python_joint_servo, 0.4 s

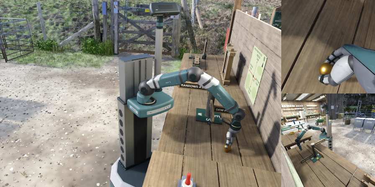R joints -34 58 73 49 -80, 556 297 36, 24 -55 -80, -33 73 -60, 33, tips 15 22 124, 21 69 126, 4 70 125. Torso joints 568. Base. Camera 1152 -735 931, -76 47 -44, 53 85 1
arm.servo_j([-0.592, 1.014, 1.282, 0.848, -1.401])
arm.gripper.move(0.033)
arm.move_thumb(0.015, 0.022, 0.124)
arm.move_index(0.021, 0.069, 0.126)
arm.move_middle(0.004, 0.070, 0.125)
torso.move(0.568)
base.move(0.000, 0.000, 0.000)

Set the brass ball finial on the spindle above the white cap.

arm.servo_j([-0.593, 0.926, 1.297, 0.921, -1.400])
arm.gripper.move(0.018)
arm.move_thumb(0.016, 0.033, 0.122)
arm.move_index(0.021, 0.061, 0.124)
arm.move_middle(0.004, 0.066, 0.124)
